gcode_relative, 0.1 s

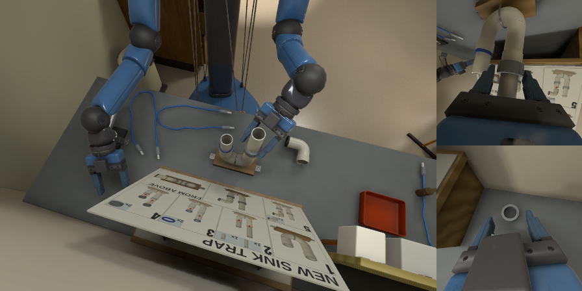R 701 -399 72, 77 4 -64, 5 -100 0, 70. L 628 37 188, 50 -58 -65, 76 65 0, 59. Base. Camera 850 -79 767, -37 3 -93, 6 100 0

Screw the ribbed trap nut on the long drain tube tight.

T2 G91 G1 X-0.3 Y0.1 Z0.1 A0.0 B-0.2 C8.8 S59.4
